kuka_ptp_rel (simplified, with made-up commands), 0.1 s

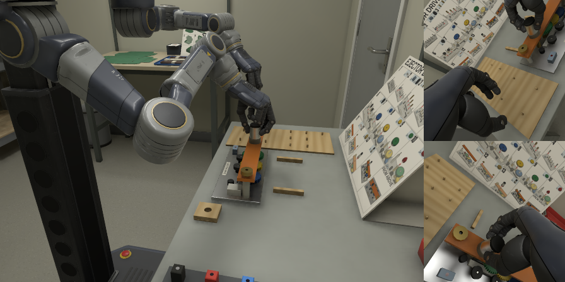R joints 3 60 -75 96 22 -99 76, 464 60 102, 2 1 -100, 100 0 2, 19, tips 15 30 123, 25 63 125, 7 66 124, -10 43 56, -22 42 51. L joints 89 87 -94 119 85 -50 1, 405 270 138, 0 -1 -100, -87 50 -1, 37, tips 14 -21 125, 24 -73 126, 6 -73 125, -10 -40 66, -22 -39 59. Torso joints 568. Base. Camera 545 -718 426, -22 88 -42, 97 24 -2

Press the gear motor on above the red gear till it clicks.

R: PTP_REL {A1 -0.12, A2 0.30, A3 0.36, A4 0.06, A5 0.26, A6 -0.32, A7 -0.17}
R: GRIP(4.5)
